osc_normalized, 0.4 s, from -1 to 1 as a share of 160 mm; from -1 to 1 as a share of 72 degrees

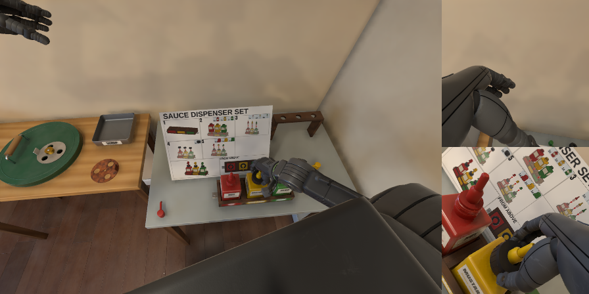R 345 -251 150, -1 1 -100, 99 12 -1, 40, tips 12 13 104, 20 66 105, 5 66 105, -8 34 49, -18 34 44. L 560 141 611, 7 -81 -59, -99 -11 2, 81, tips 13 10 103, 18 -89 104, 3 -89 105, -11 -90 102, -24 -88 86. Base. Head -20 56. Camera 119 -26 768, 53 -19 -83, -34 -94 0

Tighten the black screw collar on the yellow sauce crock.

[-0.002, 0.008, 0.005, 0.002, 0.003, -0.047, 0.37, -0.006, -0.005, 0.007, 0.001, 0.001, 0.006, 0.001, 0.007, 0.001, -0.006, 0.004, -0.005, -0.001, 0.008, -0.004, 0.005, 0.011, -0.003, 0.000, 0.000, 0.000, -1.00, 0.000, 0.000, 0.000, 0.000, 0.000, 0.000, 0.000, 0.000, 0.000, 0.000, 0.000, 0.000, 0.000, 0.000, 0.000, 0.000, 0.000, 0.000, 0.000, 0.000]
